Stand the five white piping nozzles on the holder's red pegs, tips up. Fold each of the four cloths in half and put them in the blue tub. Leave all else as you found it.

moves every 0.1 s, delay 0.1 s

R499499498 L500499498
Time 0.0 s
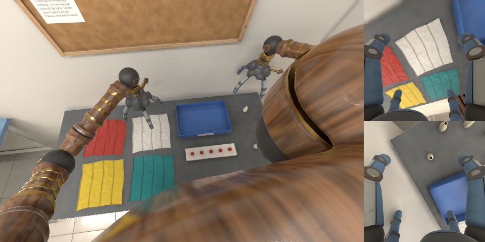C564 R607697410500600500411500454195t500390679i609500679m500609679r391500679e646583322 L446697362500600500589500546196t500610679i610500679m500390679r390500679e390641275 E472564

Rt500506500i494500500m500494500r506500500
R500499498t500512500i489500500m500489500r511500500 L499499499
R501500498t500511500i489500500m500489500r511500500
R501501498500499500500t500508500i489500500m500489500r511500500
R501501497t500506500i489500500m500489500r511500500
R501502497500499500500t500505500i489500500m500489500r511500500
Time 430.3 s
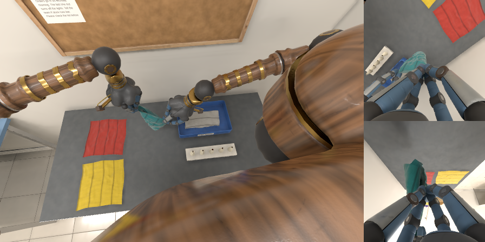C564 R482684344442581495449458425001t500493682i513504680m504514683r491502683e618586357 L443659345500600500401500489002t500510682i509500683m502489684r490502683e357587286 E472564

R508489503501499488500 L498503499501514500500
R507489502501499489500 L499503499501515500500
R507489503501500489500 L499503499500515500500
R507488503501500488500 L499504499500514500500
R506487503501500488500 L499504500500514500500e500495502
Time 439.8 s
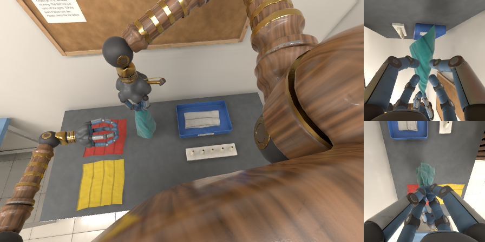C564 R456649343500600500436500423001t500493682i513504680m504514683r491502683e546543384 L411696332591531529458568561040t500530679i530500679m500470679r470500679e368643213 E472564

hold
hold
hold
hold
hold
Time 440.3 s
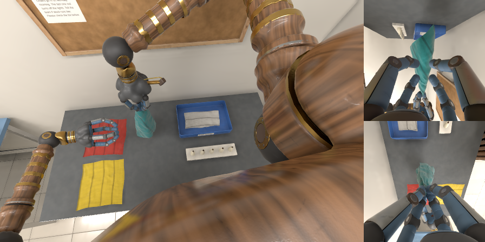C564 R456649343500600500436500423001t500493682i513504680m504514683r491502683e546543384 L411696332591531529458568561040t500530679i530500679m500470679r470500679e368643213 E472564

hold
hold
hold
hold
hold
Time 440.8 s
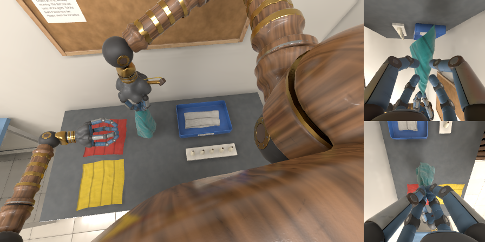C564 R456649343500600500436500423001t500493682i513504680m504514683r491502683e546543384 L411696332591531529458568561040t500530679i530500679m500470679r470500679e368643213 E472564

hold
hold
hold
R502499499500501500500
R502499499500502500500
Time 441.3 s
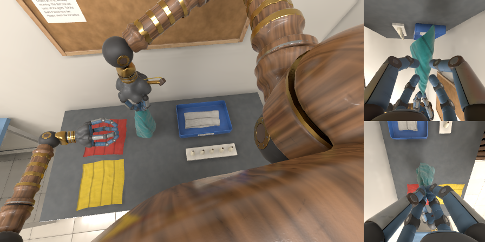C564 R456649343500600500436500423001t500493682i513504680m504514683r491502683e546543384 L411696332591531529458568561040t500530679i530500679m500470679r470500679e368643213 E472564

R502499500500503500500 L502499498500499500500
R502500500500505500500 L501499497
R501500499500507500500 L501498496500498500500
R501499500500508500500 L501498496500498500500
R502499500500509500500e499499500 L501499496500497500500e500499495
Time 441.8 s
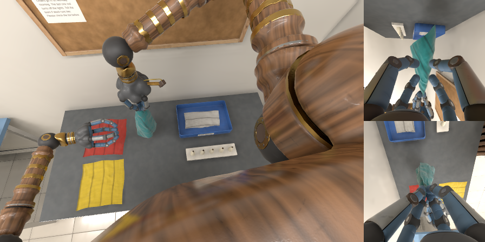C564 R456649343501600500429500429001t500493682i513504680m504514683r491502683e546544384 L411696331590531531457568560040t500530679i530500679m500470679r470500679e368644211 E472564

R502499500500511500500 L502499496500497501500
R501499500500513500500 L502498495500497501500
R501500500500514500500 L501498494500497500500
R502500500501515500500 L502498493500496500500
R502499501501516500500e500499500 L502498493500495500500
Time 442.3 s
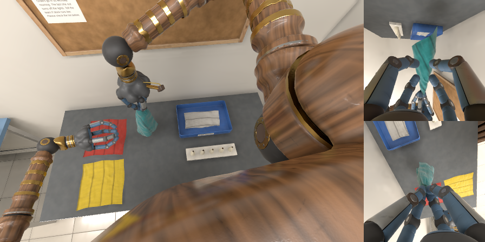C564 R456649344501600500415501447001t500493682i512504680m504514683r491502683e546544384 L411696329588531536453568557040t500530679i530500679m500470679r470500679e369644206 E472564

R502499500500517501500 L502498494500495500500
R502499500500517501500 L502498494500496500500
R502499500500517500500 L502498494500496500500
R501500501500517500500e498501500 L503499494500496500500
R501500501500517500500 L503498494500496500500
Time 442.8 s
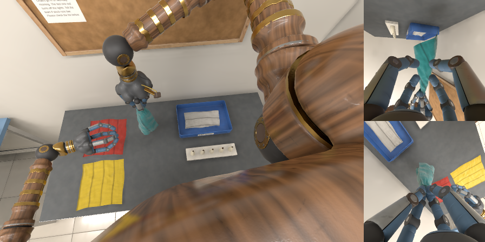C564 R456649344500600500403500477001t500493682i512504680m503514683r491502683e546544384 L412695326584531543448568552040t500530679i530500679m500470679r470500679e373646197 E472564

R502499500500518500500 L503498494500495500500
R502499500500518500500 L503498494501495500500
R502499500500517500500e500500500 L503498494501496500500
R502500500500517500500 L503498494500496500500
R502500501500517500500 L503498495500495500500
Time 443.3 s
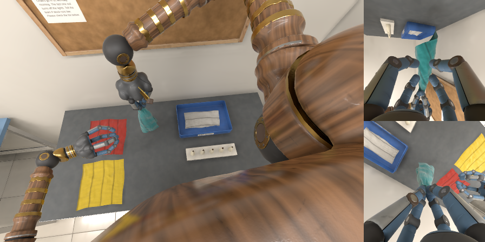C564 R456649345501600500401501510001t500493682i512504680m503514683r491502683e546544384 L412694323580531551444567548040t500530679i530500679m500470679r470500679e377647189 E472564

R501499501500517500500 L503498495500495500500e501496490
R501499500500517500500 L504498495500496500500e496492490
R502500500501517501500 L504498495500496500500e495492490
R502500500501517501500 L503499495500495500500e496494490
R502499500500518500500 L504499494500495500500e497494490
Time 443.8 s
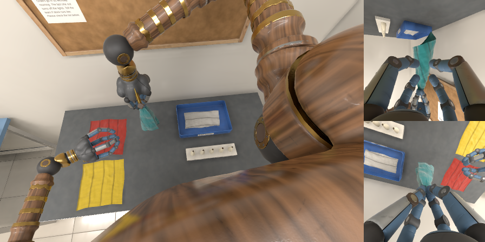C564 R456649346500600500409500542001t500493682i512504680m503514683r491502683e547545384 L413694321576531558440567543040t500530679i530500679m500470679r470500679e378644182 E472564

R502499501500518500500 L504498494500496500500e497493491
R502499501500517500500 L504498495500496500500e497493492
R502499500500517500500 L504499495500496500500e497493492
R501500500500517500500 L504499496500495501500e497493492
R501500500500517500500 L505498496500495500500e497493492
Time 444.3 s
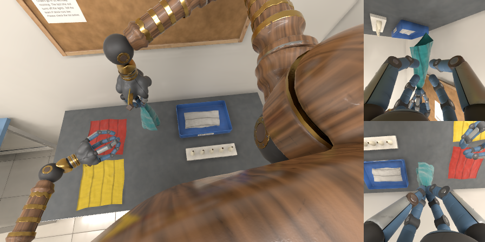C564 R456649346500600500428500569002t500493682i511504680m503514683r491502683e547545384 L414694319570531564436567537040t500530679i530500679m500470679r470500679e377640175 E472564

R502499500500517500500 L505498495500495500500e497493492
R502499500500517501500 L505498496500496500500e497493493
R502499501500517501500 L506499496500496500500e496494494
R502500501500518500500e500500500 L506499496500495500500e496493494
R501499501500518500500 L506499497500495500500e497493494
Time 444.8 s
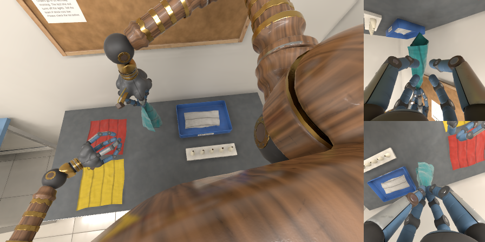C564 R456649347500600500454500589002t500493682i511504680m502514683r491502683e548545384 L416693317564531570433567531040t500530679i530500679m500470679r470500679e375636170 E472564

R501499500500517500500 L506498497500496500500e497494495
R502500500500517500500 L505499497500496501500e496494496
R502499500500517500500 L506499497500495500500e496494496
R502499501500517500500m498461473 L507498497500495500500e497494496
R502500501500517500500 L508499497500495500500e497495497
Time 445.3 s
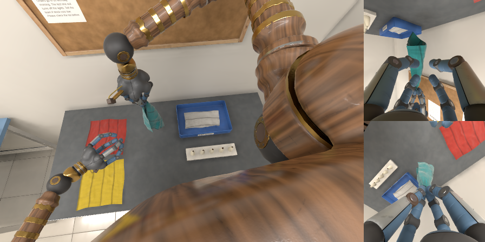C564 R456649347500600500485500599002t500493683i511504680m502514683r491502683e548545384 L419693316558531575431568525040t500530679i530500679m500470679r470500679e373632167 E472564

R501500500500518501500 L508499498501496500500e497495498
R501499500500518501500 L507499497500496500500e496495499
R502499501500517500500 L507499497500495500500e496495498
R502499501500516500500 L508499498500495501500
R501499500501516500500 L508499498500496501500
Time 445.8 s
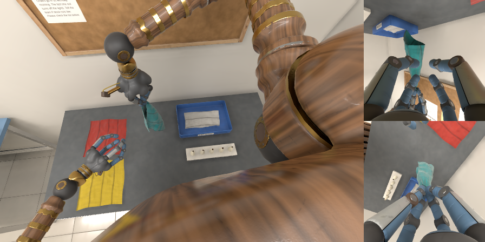C564 R456649348500600499518501598002t500492683i511504680m502514683r491501683e548546385 L421693315551531580429567519040t500530679i530500679m500470679r470500679e372629164 E472564

R501499500500514500500 L507499499500497500500
R501500500500508500500 L504499499500498500500
R502500500 L502499499
R502499499
hold
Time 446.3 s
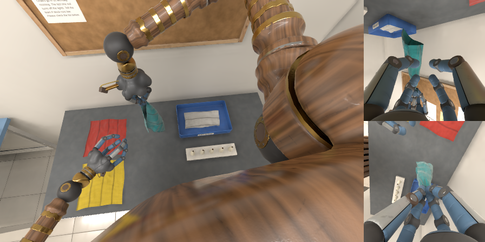C564 R456649348500600500534500594002t500492683i511504680m502514683r491502683e548546385 L423692315547531582428567516040t500530679i530500679m500470679r470500679e372628163 E472564

hold
hold
hold
R502500500500505500500e499498500 L504499499500499500500
R502500500500509500500 L505499499500498500500
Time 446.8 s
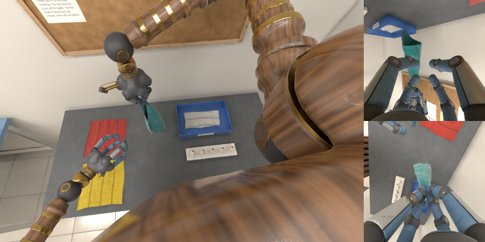C564 R456649348500600500535500594002t500492683i511504680m502514683r491502683e548546385 L423692315547531582428567516040t500530679i530500679m500470679r470500679e372628163 E472564

R502499500500510500500 L506499499500497500500
R502499500500509501500 L506500499500497500500
R501499500500507501500 L504499499
R502499499500506500500 L504499499500499500500
R501499499500504500500 L503500499500499500500
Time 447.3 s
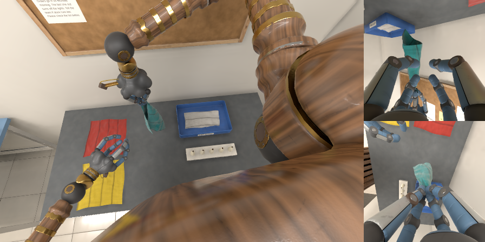C564 R456649349500600500549500587002t500492683i511504680m502514683r491502683e549546385 L425692315544531584427567513040t500530679i530500679m500470679r470500679e373629162 E472564

R501500499500502500500
hold
R502499500500501500500
hold
hold
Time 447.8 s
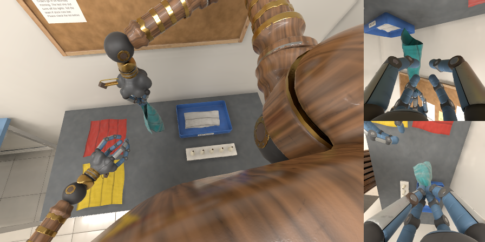C564 R456649349500600500553500585002t500492683i511504680m502514683r491502683e549547385 L425693315543531585427567512040t500530679i530500679m500470679r470500679e374629162 E472564

hold
hold
hold
hold
hold
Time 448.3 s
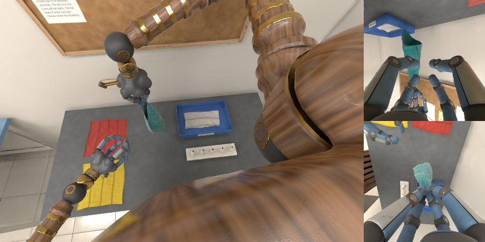C564 R456649349500600500553500585001t500492683i511504680m502514683r491502683e549547385 L425693315543531585427567512040t500530679i530500679m500470679r470500679e374629162 E472564

hold
hold
hold
hold
hold
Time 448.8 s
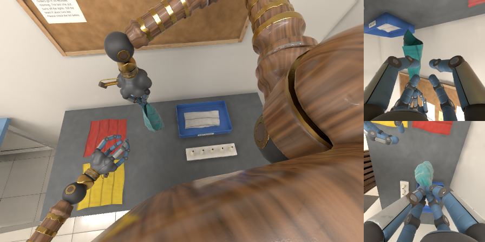C564 R456649349500600500553500585001t500493683i511504680m502514683r491502683e549547385 L425693315543531585427567512040t500530679i530500679m500470679r470500679e374629162 E472564

hold
hold
hold
hold
hold
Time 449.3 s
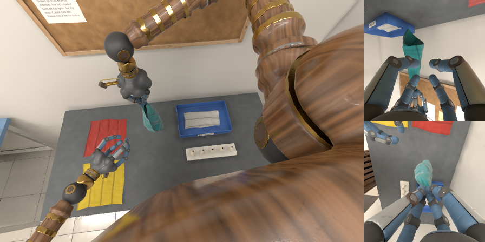C564 R456649349500600500553500585001t500493683i511504680m502514683r491502683e549547385 L425693315543531585427567512040t500530679i530500679m500470679r470500679e374629162 E472564

hold
hold
hold
hold
hold
